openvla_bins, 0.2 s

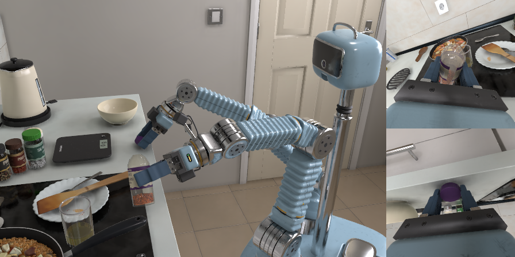R -169 40 1282, -66 72 21, 19 43 -88, 47. L -115 108 830, -89 38 -27, -25 10 96, 46. Camera 1524, 0 -90 -44

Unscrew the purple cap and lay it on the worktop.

128 128 128 128 129 128 189 112 135 107 105 119 113 99
